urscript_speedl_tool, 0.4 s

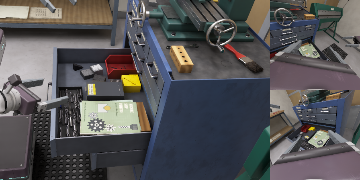R -197 635 704, 55 37 75, 80 4 -60, 110. L -232 522 1116, 73 45 -51, -56 -3 -83, 110. Camera 1078, 8 64 76, 99 -13 0

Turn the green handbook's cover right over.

speedl(in_tool([-0.063, -0.029, 0.141, -0.24, 0.01, 0.66]), a=5) # right
rq_move(0) # right
speedl(in_tool([0.000, -0.022, -0.033, 0.00, 0.00, 0.00]), a=5) # left
rq_move(0) # left
